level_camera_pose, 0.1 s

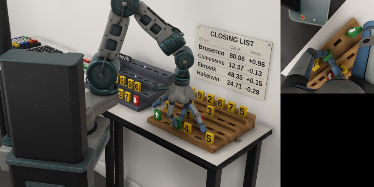R 149 752 1407, -4 100 4, 71 0 70, 8, tips 0 -14 158, 124 0 138, 0 12 159, -124 0 138. Base. Camera 764, 0 41 91, 100 -1 0
R537688602496600504571500570008t500500500i500500500m500500500r500500500 B500500500

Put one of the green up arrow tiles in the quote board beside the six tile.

R537683603496600504571500570000t500505498m500492496
